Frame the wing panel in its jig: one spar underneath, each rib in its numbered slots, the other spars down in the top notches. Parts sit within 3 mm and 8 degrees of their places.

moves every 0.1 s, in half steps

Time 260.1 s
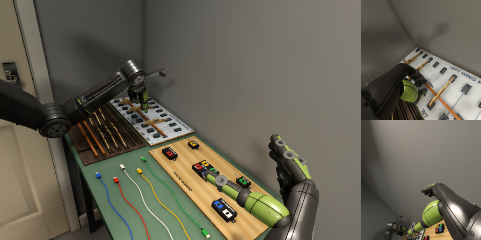C529 R530550312455493589587473542096t515488623i521606624m504606625r487607622l472604602e473607243 L473604458520598505522501402011t516466624i523440625m506440625r490460566l479461559e408594400

L422498517502552506500
L424498515500552504500
L424498517500550506500
L426498517502550506500e402490521
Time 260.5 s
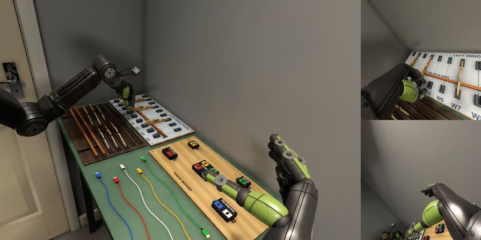C529 R530550312455493589587473542096t515488623i521606624m504606625r487607622l472604602e473607243 L456604461515599499482502402011t516466624i523440625m506440625r490460566l479461559e386596405

L424498515502550504500
L424498515502550504500
L424498515502552506500
L426498515502550506500
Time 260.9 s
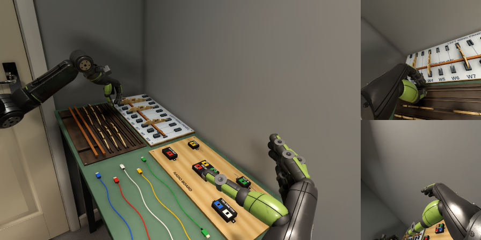C529 R529550312455493589587473542096t515488623i521606624m504606625r487607622l472604602e474607243 L439604465510599496446502416011t516466624i523440625m506440625r490460566l479461559e366592408

L432500513502546504500
L440504512500542504500
L452510508500534504500
L466518506502524502500
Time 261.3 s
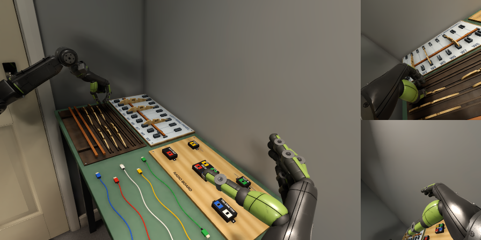C529 R529550313455493589587473542096t515488623i521606624m504606625r487607622l472604602e474607243 L426606468505600495422501437011t516466624i523440625m506440625r490460566l479461559e354587408

L482516502
L494508500500504500500
L500502498
L500500498
